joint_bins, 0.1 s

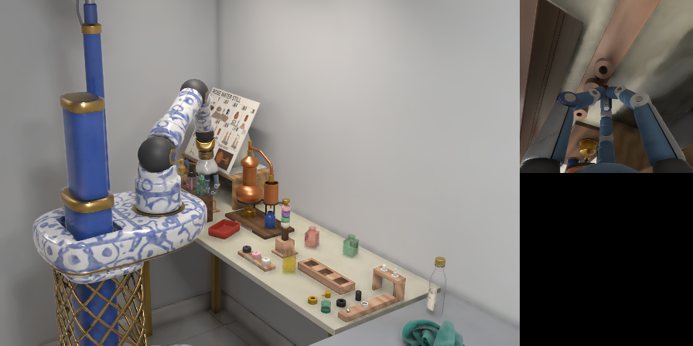R joints -37 62 12 75 -18 43 56, 475 396 50, 5 0 -100, 100 0 5, 1, tips 0 -9 146, 7 3 146, -8 4 146. Torso joints 495. Base. Camera -832 -1779 996, 55 77 -32, 82 -58 1

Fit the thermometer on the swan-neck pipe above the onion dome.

128 124 128 129 129 130 128 0 128 128 128 128 128 128 128 128 128 128 128 128 128
